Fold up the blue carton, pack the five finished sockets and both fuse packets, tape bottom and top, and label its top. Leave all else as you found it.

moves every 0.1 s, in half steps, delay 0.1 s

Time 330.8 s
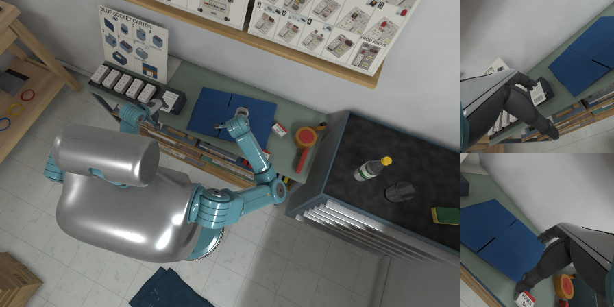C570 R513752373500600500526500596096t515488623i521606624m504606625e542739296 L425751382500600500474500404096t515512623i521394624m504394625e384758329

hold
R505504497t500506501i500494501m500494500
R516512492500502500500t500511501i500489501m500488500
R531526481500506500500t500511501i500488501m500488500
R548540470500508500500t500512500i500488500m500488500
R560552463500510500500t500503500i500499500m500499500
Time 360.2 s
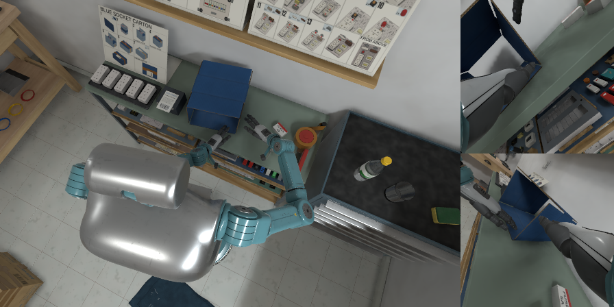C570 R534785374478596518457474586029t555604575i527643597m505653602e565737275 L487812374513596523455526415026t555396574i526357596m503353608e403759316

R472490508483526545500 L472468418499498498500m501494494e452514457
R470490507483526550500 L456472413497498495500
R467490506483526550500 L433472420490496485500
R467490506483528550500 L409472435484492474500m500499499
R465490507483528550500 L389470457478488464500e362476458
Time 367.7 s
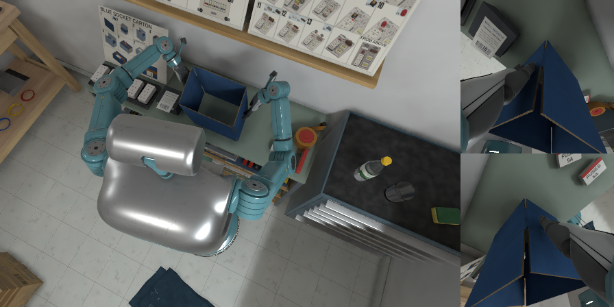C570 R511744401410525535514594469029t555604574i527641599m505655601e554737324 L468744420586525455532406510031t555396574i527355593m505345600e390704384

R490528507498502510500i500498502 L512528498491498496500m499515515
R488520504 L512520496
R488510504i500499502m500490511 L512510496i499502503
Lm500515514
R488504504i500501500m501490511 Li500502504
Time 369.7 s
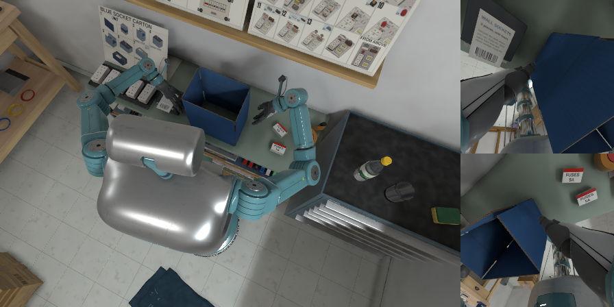C570 R520733380402518503518598502029t555604574i527643596m505653602e572729312 L445758402576511436508401493029t555396574i527357597m504347603e370714374

R499452455542444498500e527466495 L445536427530528468500m500499498
R497456461542444498500e524464498 L445534432534526470500m500498498
R497462465541444496500e514470504 L445530439535526472500
R495464469541444496500e511470508 L446528445536524474500m500498498
R494468472541444496500e509472509 L447528451539524475500m500498498
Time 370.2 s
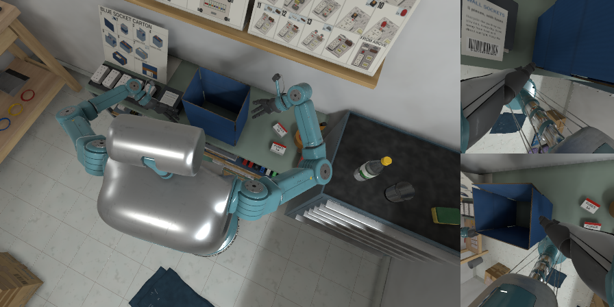C570 R520722368411528463509589545029t555604574i527643596m505653602e579720311 L431767383562513422477409466030t555396574i527357597m504346602e352717359

R493472474542446498500e510468510 L446528454541524478500
R493476479542446498500e507470512 L445524461542524482500
R492478481541444496500e499480519 L448522467543522484500
R491482487541444496500e497480520 L449520473546522484500
R490486490541446496500e498478517 L449520477548524488500
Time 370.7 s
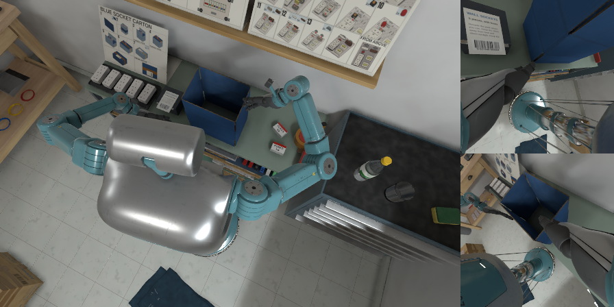C570 R519716361438550440481566573029t555604574i527643596m505653602e581713314 L416774372549533420452433443030t555396574i527357597m504346601e341712347

R489490492542446498500e494486519 L452516483548526492500
R488496495542444498500e491492521 L455514488549526494500
R488500499541444496500e494484519 L456512494548526497500
R490502503541446496500e495484516 L457510500550528500500
R489508506541446496500 L462506505549530503500
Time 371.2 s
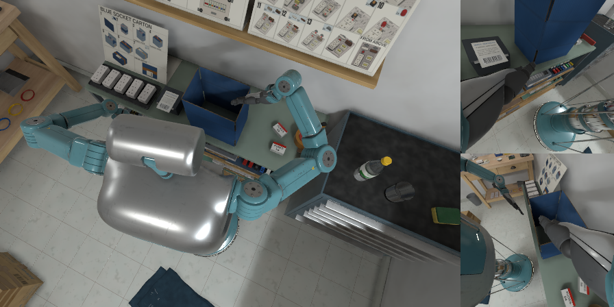C570 R518715360471575440445538574029t555604574i527643596m505653602e580708319 L404779370535564432435464433030t555396574i527357597m504346601e334702340

R489514508541446496500 L464504510550532505500
R489518513542446498500 L471500518549534508500
R490522515542444498500 L474496523551534511500
R491528521541444496500 L482492530550536514500
R489534526541446496500 L488488536550538517500
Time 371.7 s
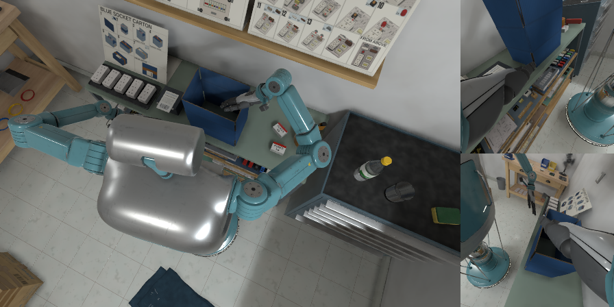C570 R516720364498593465414516549029t555604574i527643596m505653602e576710323 L395781375513591461418488445030t555396574i527357597m504346601e332694337

R489542535539448497500 L499484544545540517500
R489546540538452498500 L506484549542538516500
R494540535529464498500 L511486542532528513500
R495530525520476499500 L510490531521518509500
R498516513511488499500 L507494517512510505500
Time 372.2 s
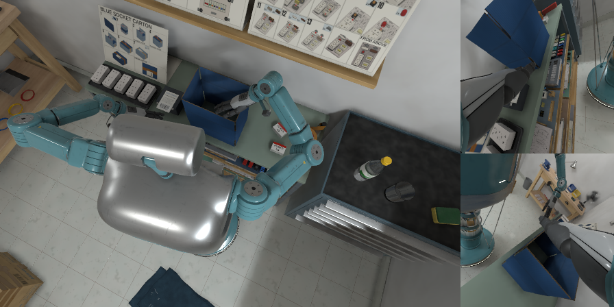C570 R514731373508600496402508515029t555604574i527643596m505653602e572715326 L394777387493600494405492469030t555396574i527357597m504346601e332693338

L503498505
L502500499500500500500
hold
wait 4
R501500497
hold
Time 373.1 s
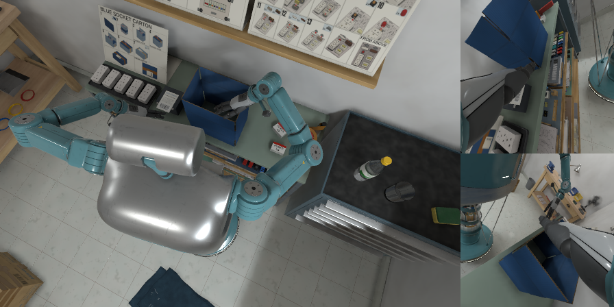C570 R514732375508600499401508512029t555604574i527643596m505653602e571716326 L395777388492600498405491471030t555396574i527357597m504346601e332694339

hold
hold
R500496500 L498496501
R500484500e498484501 L500486500e499486498
R500468500e496468500 L500470500e501474497
R500454500e495456498 L500456500e500462496
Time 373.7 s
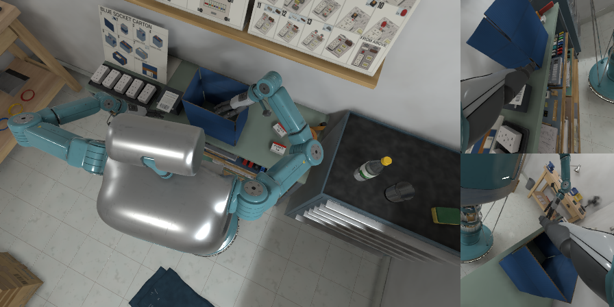C570 R514730374508600499401508512029t555604574i527643596m505653602e571715326 L395775389492600498405491471030t555396574i527357597m504346601e332693339

R499448498e494452501 L499448498e499456494
R500448500e494454501 L500446500e499458494
R500454500e496456500 L500454500e500462496
R500460500e496458497 L500460500e501466497
R500462500e496458497 L500460500e501466497
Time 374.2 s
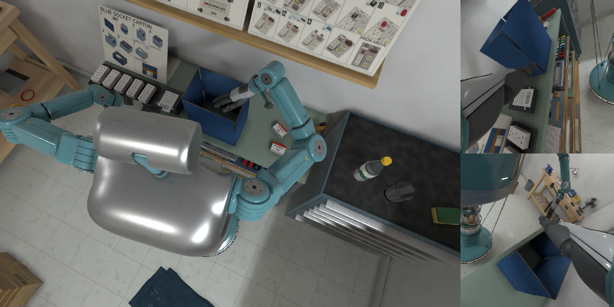C570 R514717374508600499401508512029t555604574i527643596m505653602e570703325 L395762388492600497405491471030t555396574i527357597m504346601e332683337

R500458500e495458498 L500458500e501464497
R500456500e495456498 L500456500e501462497
R500456500e496456497 L500456500e501460497
R500460500e496458497 L500460500e501462497
R500470500e497464495 L500470500e502470499
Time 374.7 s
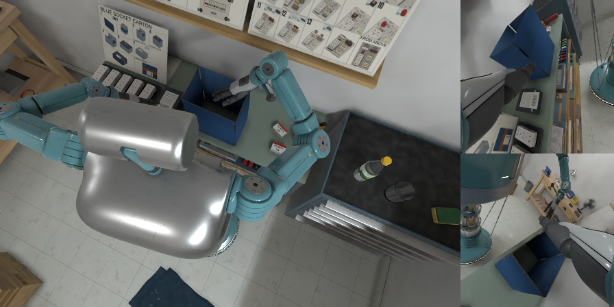C570 R514706374508600499401508512029t555604574i527643596m505653602e569692325 L395751388492600497405491471030t555396574i527357597m504346601e332673336

R501484502e496478497 L500484500
hold
hold
hold
hold
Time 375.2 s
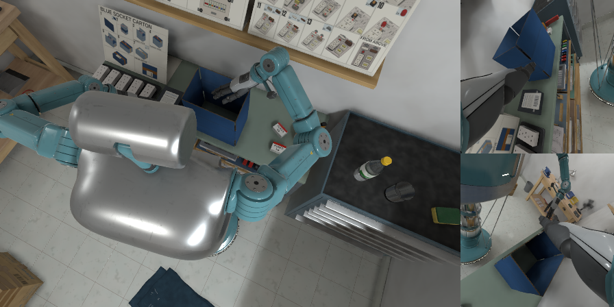C570 R514703374508600499401509512029t555604574i527643596m505653602e569687324 L395748388492600497405491471030t555396574i527357597m504346601e332669336

hold
B500501498
B500505490
B500512476
B500519462
B501525449
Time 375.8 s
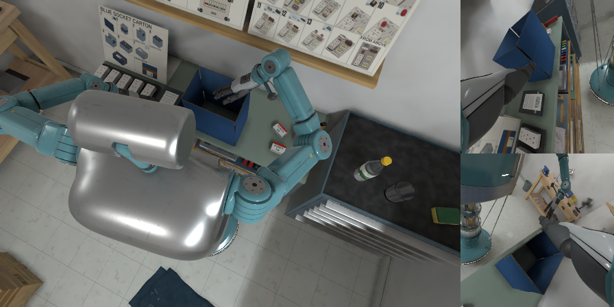C570 R515703373508600499402508516029t555604574i527643596m505653602e568687321 L397748391491600498404491474030t555396574i527357597m504346601e332669341

B502530439
B503533432
B503535429
B502535428
B502533432
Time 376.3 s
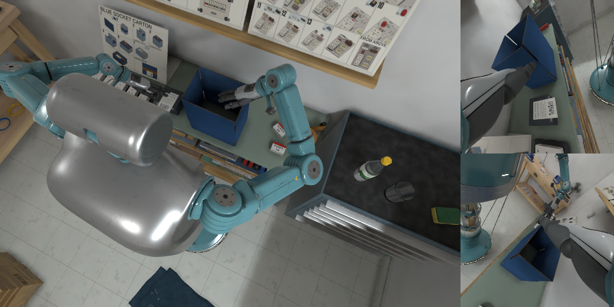C570 R518703364508600497408508538029t555604574i527643596m505653602e558687301 L407748409491600500400491497030t555396574i527357597m504346601e333669375

B502530438
B502525448
B501519460
B500512474
B500506489
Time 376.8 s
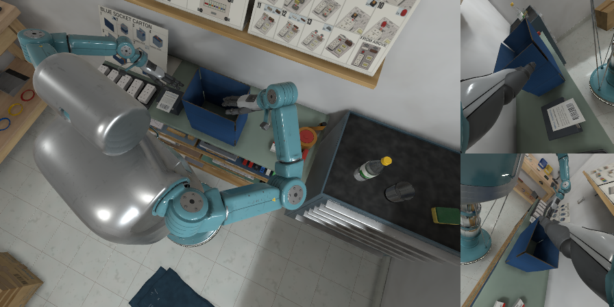C570 R519703355507600495418508557029t555604574i527643596m505653602e544687285 L420748423491600501402491519030t555396574i527357597m504346601e341669406

hold
hold
hold
hold
hold
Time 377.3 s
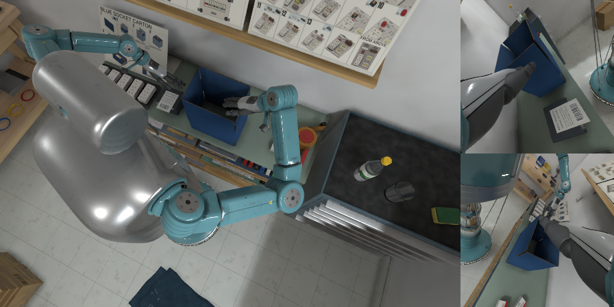C570 R519703354507600495419508558029t555604574i527643596m505653602e543687284 L422748424491600502403491521030t555396574i527357597m504346601e342669408

R512504505
R527510513
R546528523500502500500
R560550531
R565578533
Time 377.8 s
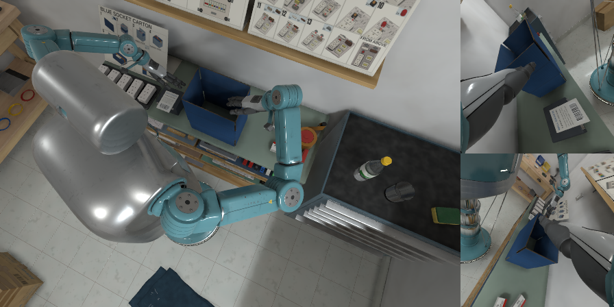C570 R524705357507600495420508559029t555604574i527643596m505653602e543687285 L422748424491600502403491521030t555396574i527357597m504346601e342669408

R563598530
R556612524499502498500
R548616522
R540612519
R534602516
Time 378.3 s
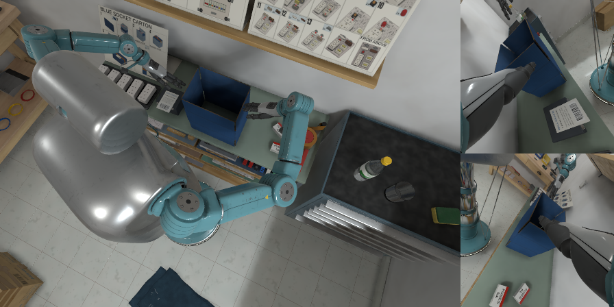C570 R539730364506600494420509560029t555604574i527643596m505653602e539692289 L422748424491600502403491521030t555396574i527357597m504346601e342669408

R524578510
R513550507
R506524503
hold
hold
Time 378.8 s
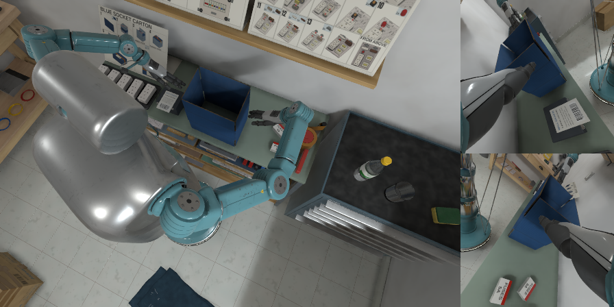C570 R545748366507600494420509560029t555604574i527643596m505653602e535695293 L422748424491600502403491521030t555396574i527357597m504346601e342669408

hold
R489496506500502500500 L507496501
R475494513 L516494500500502500500
R459492524503502501500 L530490500499504498500
R448494530504502503500 L539494497498506496500
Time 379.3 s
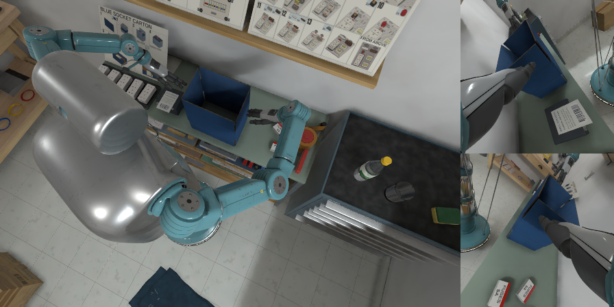C570 R542747368507600494421509561029t555604574i527643596m505653602e534696294 L424747424492600502403491522030t555396574i527357597m504346601e342670409

R442504531506502508500 L547506491497504490500
R443520528508500511500 L550520483497502486500
R447534524510500515500m500502498 L551534477498500483500m500500499
R450546520510500515500 L550544478497500481500
R452554512512498514500m500503497 L545554487495500482500m501498497
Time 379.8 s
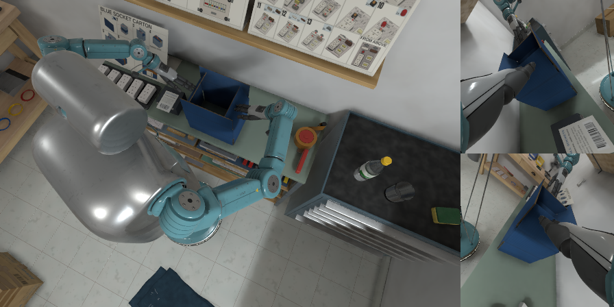C570 R528751375498600501422498562028t555604574i527643596m504651605e530701295 L436751420503600500403503524028t555396574i527357597m504349605e347680409

R454558504512498514500m501504495 L542558498496500484500
R463564495509498513500 L535564506496500484500
R471564488508498511500m504503496 L529564512497500486500m500496494
R479556486507498510500 L520556512499500489500m499496494
R485542490506498506500i500499501m505498502 L510542510499500494500m498497494
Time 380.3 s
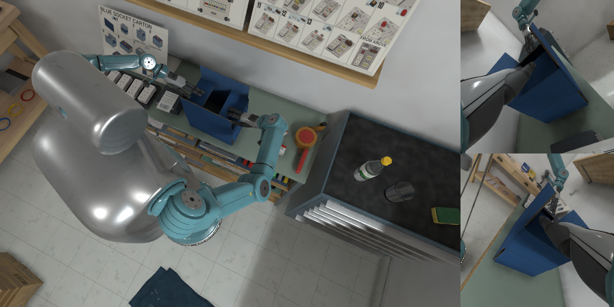C570 R518765376485598511423481561031t555604574i527643596m502657597e523710293 L446765421518598495405519524029t555396574i527357597m507348603e354695406

R494526492i500499502m505497503 L504524507m497498495
Ri501499502
Ri502499502m504498502 L499508503m496499496
Ri502498503m503497503 Lm497500497
Ri503498503m503497504 Lm498501499
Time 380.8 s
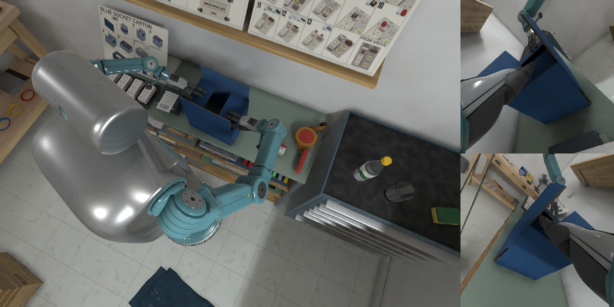C570 R517769375482597514424477561032t555604574i525645595m505657597e521712292 L448769422522597495405522524032t555396574i527355595m504343596e356700404

Rm502496505 L504506503500500500500m500502504
Ri503499501m501496505 L515508503498500496500i499502503m501502506
Ri503498502m501496506 L529510503498502492500
Rm501495506 L544512501498504488500i499503504m501502503
Rm500495507 L555514500497506486500m501503504
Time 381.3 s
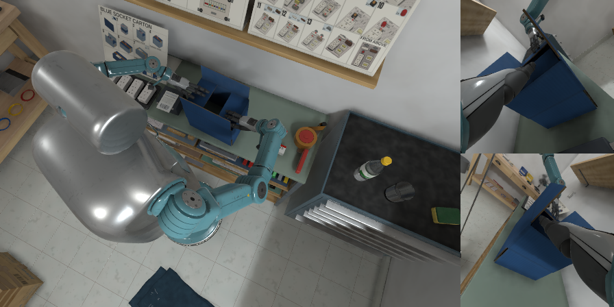C570 R517769375482597514424478561031t555604574i527645596m506656599e521712293 L452770422527596493407528525031t555396574i527356596m504344599e359703403

Ri501498502m500493508 L560510497496508488500m501503504
Ri500498502m500493508 L561508495497508490500
Rm500494507 L562506494498506492500i499501501
Ri499499501m500494507 L560506493499506494500m499500500
L562506492499508494500t499500500
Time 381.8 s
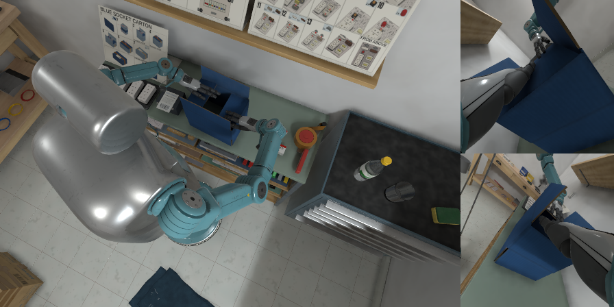C570 R517769375483598514423478560029t555604574i528643598m505654602e521712293 L468771421537592487413539529029t556396574i526358598m505347603e373712401

Rm501495505 L559512491497508495500t499500501i501499499m500499499
Ri499501499 L555520493498508496500
L543526495501506497500
Rm501495505 L529526496501504497500
L517520498
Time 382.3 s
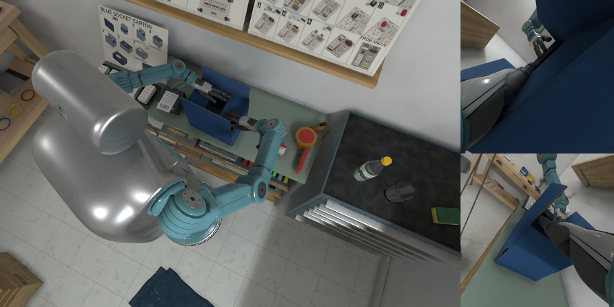C570 R517769375483598514423478560029t555604574i527643597m504652603e521712293 L481775418541590483417544535030t555396574i527357597m505346602e390715399

Lm499500500
Rm501497503
Rm501498502 Lm499500500
hold
Rm501499501 L499508498
L499514498m500502501
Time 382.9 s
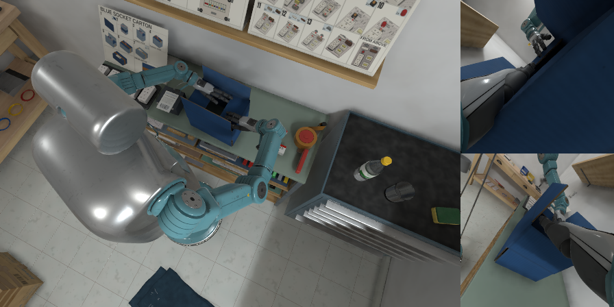C570 R517769375483598513423479560028t555604574i527643597m504651604e521712293 L482776418541590483417544535030t555396574i527357597m504345601e393715399

Rm502499501 L499518498t501500500
L501518497i500499499
Rm502500501
Rm501500500 Li500499498m499500501
L500516496t501501500i500500499
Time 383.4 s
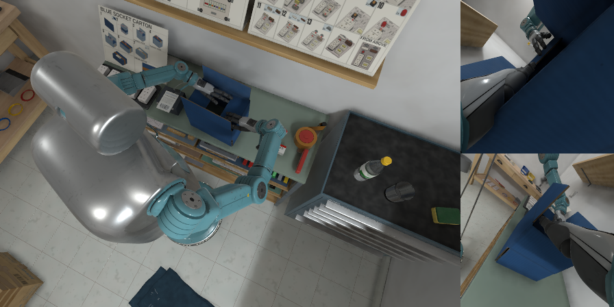C570 R517769374484598513423479560029t555604574i527643597m505652603e521712293 L482777419540590484417543535031t556396574i527355596m505345599e394715399

Li500499499m499502502
R505492497500502500500 Lt500500501i499501501m500504505
R511474487500504500500m499500500e519496472
R525458466497510499500m499501499 Li500502502
R541450444496514497500 Lt499499500m500504505
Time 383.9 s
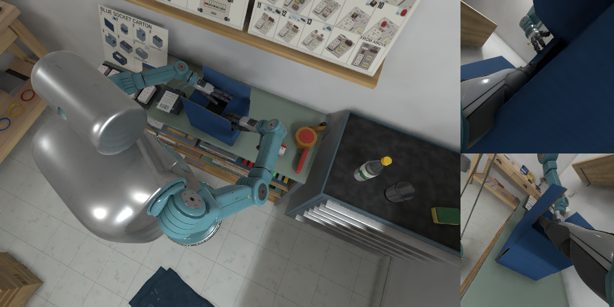C570 R518767373484598513424479561029t555604574i527643597m505652603e523712290 L482777419540590484417543536031t557397575i526356596m504345600e394715399

R550452428495518496500 Lm500504505
R552456420493518495500t503500500 Lt499499499m499504505
R532462419493520495500 Lt501500499m499504504
R495468419493522495500 Lt500500499
R460472417494524497500
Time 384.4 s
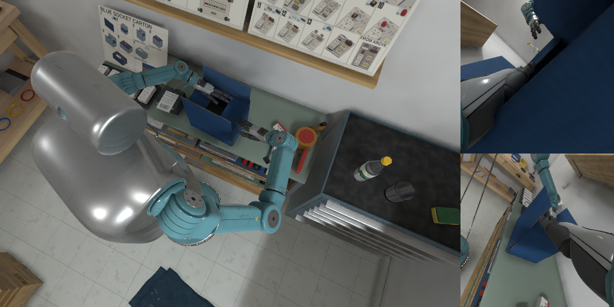C570 R528755355491599511434486573029t556604574i527643597m505653603e530709267 L482777419540590484417543536030t556396574i527357597m504346602e394715399

R441472418494524497500 Lt499500500
R426476438496522497500 Lt499499500
R415482468497516499500 Lt499499501m500503503
R408490502498512501500
R401496528498506501500 Lt500500501
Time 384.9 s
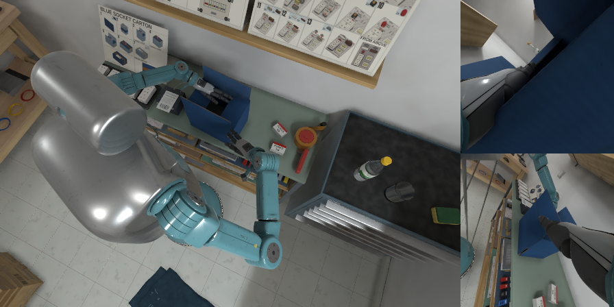C570 R513749337496600508449491586029t556604574i527643597m505653603e528706244 L482777419540590484417543536029t555396574i527357597m504347602e394715399

R397500541498504501500
R396500547498504501500 Lm500503504
R396500547498504501500 Lt498499500
R397500546500504500500
R406498548500504500500 Lt501500500m500503503
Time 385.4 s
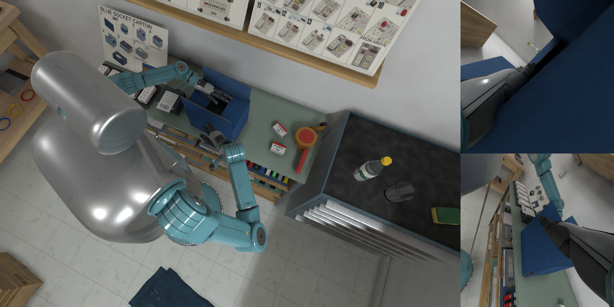C570 R486748346496600506454493588029t556604574i527643597m504653602e518719256 L482777419540590484417543536029t555396575i527357597m504347602e394715399

R418494551
R449490557500502500500
R486488559 Lt499500500
R516492560503500501500 Lt498499500
R527502556506500503500 Lt499500500
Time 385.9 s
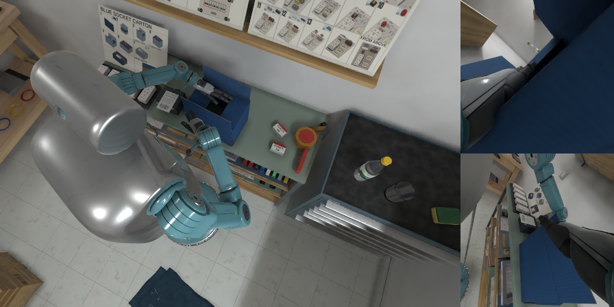C570 R469746360497600506456493590029t556604574i527643597m504653602e508725274 L482777419540590484417543536030t557397574i527357597m504347602e394715399

R528514553507500505500
R528522548509500504500
R535528540508502502500m497501499 Lt500500501
R544532527506502503500 Lt499499500
R553534515504502503500m495501499 Lm501502502
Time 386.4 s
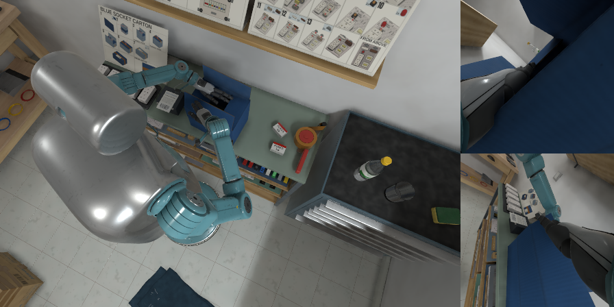C570 R476749372494599513455486588029t556604574i527643597m510653602e509724280 L482777419540590484417543536030t556396574i527357597m504347602e394715399

R561532504503504501500m493499501
R564530497501506502500m491497503 Lt501500500
R563530491501506502500m490497504
R564530488501504502500m489496506
R564530484m488495507 Lt499500500
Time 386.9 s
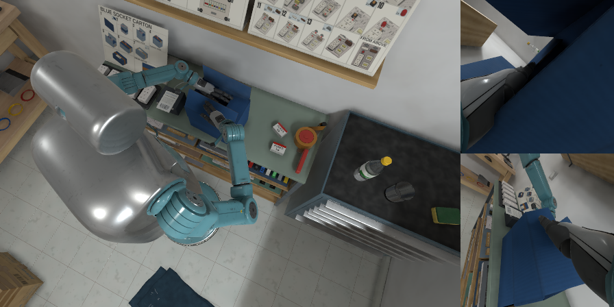C570 R488756373492598518455480587031t556604574i527643597m512657596e514722275 L482777419539590483417543536029t556396574i527357597m504347602e395715399

R566528483498504501500m488493509e513494477 Lt498499500
R565530481498506501500m488494508 Lt499500500
R559528482498506501500m487493508
R546524484m489492509 Lm502502503
R531518490m491491510
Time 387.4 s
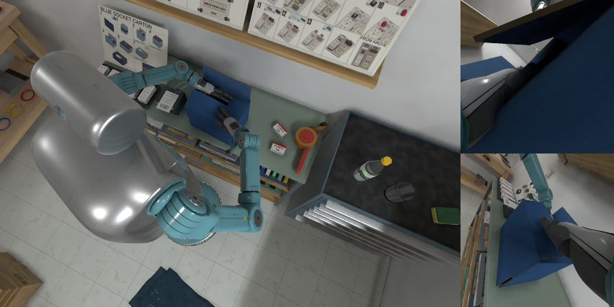C570 R502762369490597521456477587032t556604574i527643597m503658596e518720269 L482777419539590484417543536029t555396574i527357597m504347602e394715399

Rm494492509 Lt499500500
Rm495491510 Lt501500500m501502502
R507508496496502500500 Lm501501501
Rm496492509
Rm497492508 Lt499500500m501502502
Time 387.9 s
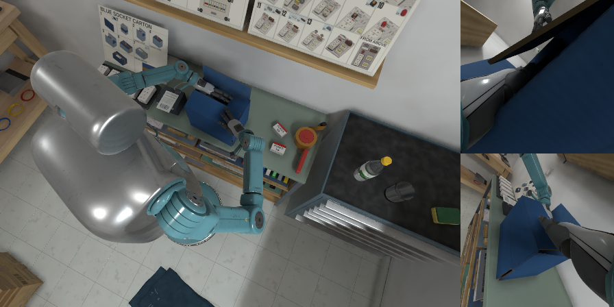C570 R505763368490597521456477587030t556604574i527643597m499655600e519719268 L482777419540590484417543535030t556396574i527357597m505347602e394715399

R504508498496504500500 L499512494
R501514497498508501500m498492508 L501502497497504499500m500502502
R497520495498510501500m499491508 L502484504498508501500t499500500
R494526494498510501500m499491508 L497452506501506506500t501500500e474478528
R494530492498510501500m500491508 L485424506506500511500e441466538
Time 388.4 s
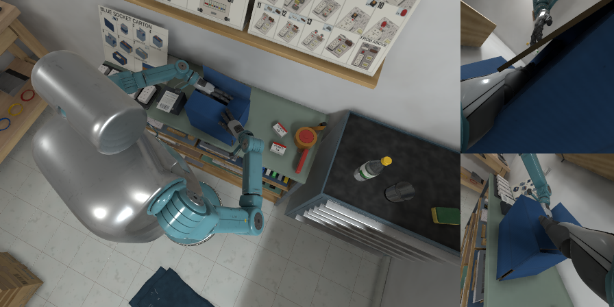C570 R505764369490597522459476588029t556604574i527643597m499653602e518720267 L483776419538591483417542537029t555396574i527357597m504347602e395714400

R495530491m500491508 L474418498506490515500
R498522492m501493507 L470420491505480518500m500499499
R499518494m502494507 L469428485503474519500
R499516494 L471432484503470519500
Rm503493508 L473436483501470520500m499499499
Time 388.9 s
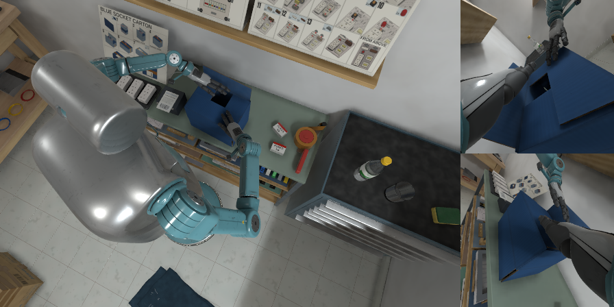C570 R505768368491597524463474589029t556604574i527643597m500652602e515722265 L476757419526596491408528529029t556396574i527357597m505347603e377704409

R497514495m504492508 L474436485501470520500
R497516495 L480442488501468520500
Rm505492508 L488446495501468520500
Rm505492509 L505456502499468519500
R497514495m506491509 L519466510497468520500
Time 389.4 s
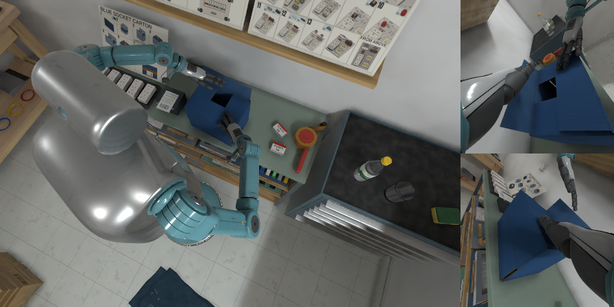C570 R505769368490596525464473589030t556604574i527644597m501654601e515722265 L470741415510599499401510503030t556396574i527357597m504346602e369694414

Rm506491509 L527472513495468521500
Rm506491509 L527472513497468520500
L526474511497470520500
Rm506491510 L524484512498472517500
L518510508498482513500
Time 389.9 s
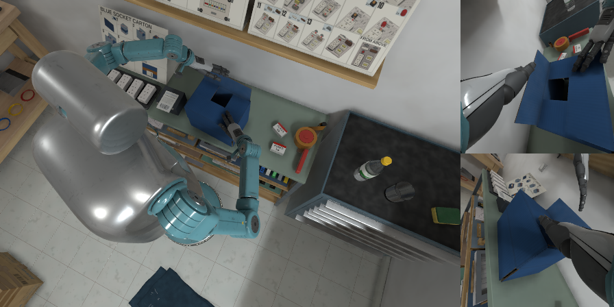C570 R505769368490596526465473589030t556604574i527644596m503654601e515722264 L475733418493600497404492475030t556396574i527357597m504346602e383694416

L509536504499490507500
Ri499499501 L503544501
L501536502
Rm505491509 L500520500
L500508500
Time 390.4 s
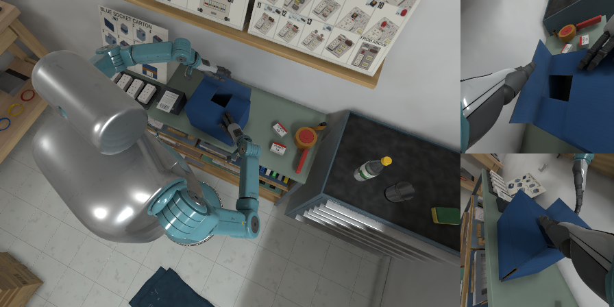C570 R505769368490596526465473590030t556604574i527643597m504654602e515722264 L477739419487599495407486466030t556396574i527356596m504346602e389697415

hold
Rm505491509
Li500501502
Rm505490509 L498502496500500500500
L493504488
L486506478501500497500i501501501
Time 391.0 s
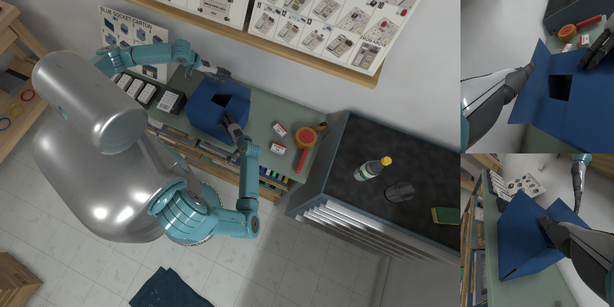C570 R505769368490596526465472589029t556604574i527643597m505654602e515722264 L477740419488599495407487466030t556396574i526355596m504346602e388697415

Rm504490510 L480510467503500494500i501502503
Rm503489511 L476516463504500491500i502502502
L477522460503502489500i502502502
Rm501490510 L477526462503502489500i503502502
L480530463505502488500
